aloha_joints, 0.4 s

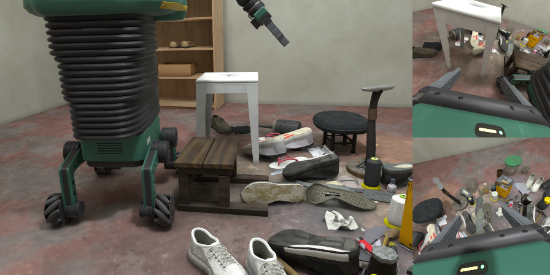R joints 62 52 -42 136 -28 -49 -135, -16 -648 642, -6 -66 -75, -100 9 0, 110. L joints 21 103 22 71 48 40 21, 448 3 391, 0 -82 -58, -100 1 -1, 110. Torso joints 430. Base. Camera -1320 -466 687, 95 8 -30, 8 -100 -3
[0.360, 1.800, 0.383, 1.233, 0.842, 0.692, 0.364, 1.00, 1.081, 0.909, -0.735, 2.372, -0.494, -0.847, -2.361, 1.00, 0.430, 0.000, 0.000, 0.000]

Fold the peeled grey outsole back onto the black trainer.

[0.365, 1.780, 0.384, 1.262, 0.848, 0.685, 0.359, 1.00, 1.081, 0.903, -0.736, 2.374, -0.498, -0.844, -2.361, 1.00, 0.424, 0.000, 0.000, 0.000]
